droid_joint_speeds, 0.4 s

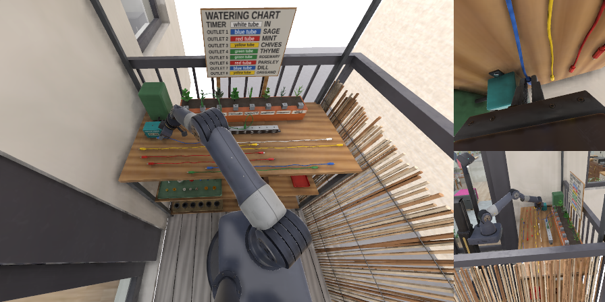R joints -33 74 38 44 51 103, 602 501 42, 2 66 -75, -100 5 1, 11. Torso joints 530. Base. Camera 14 151 697, 58 -3 -81, -4 -100 0

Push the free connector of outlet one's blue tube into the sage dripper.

[-0.04, -0.05, -0.22, -0.45, 0.29, 0.42, 1.00, 0.000, 0.000, 0.000, 0.000]
